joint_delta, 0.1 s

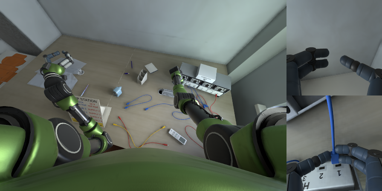R joints 5 37 42 -41 -87 -51, 681 -361 781, 25 -13 -96, 54 84 2, 8, tips 0 -13 128, 12 9 130, -12 14 130. L joints 35 0 140 1 -41 -91, 544 432 1283, 99 -10 13, 9 99 11, 20, tips 0 19 129, 12 -18 130, -12 -18 131. Torso joints 639. Base. Head 0 62. Camera 100 0 1626, 47 0 -88, 0 -100 0

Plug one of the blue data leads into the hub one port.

R499491516500494497492t500510494i500492497m500491495 Lt500500500i500499500m500500500 B500500500 E500500
